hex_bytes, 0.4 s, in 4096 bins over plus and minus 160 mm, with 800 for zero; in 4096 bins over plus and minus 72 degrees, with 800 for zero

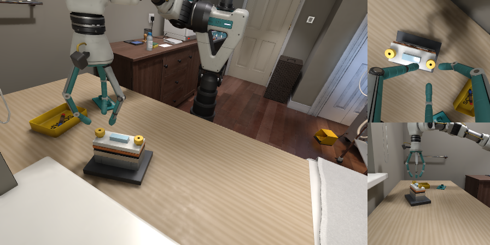R -176 286 409, 1 100 0, -92 1 39, 49, tips 0 -31 200, 26 16 200, -27 16 200. Base. Camera 1214, 8 55 83, 99 -14 0

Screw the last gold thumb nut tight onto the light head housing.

42F86A60A800800800B67800800800800800800800800800800800800
